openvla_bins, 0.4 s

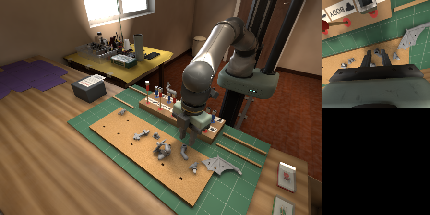R 86 103 558, -3 81 59, 66 46 -60, 28. Base. Camera 491, 0 -79 -61

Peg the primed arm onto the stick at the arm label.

129 133 132 128 129 129 66 128 128 128
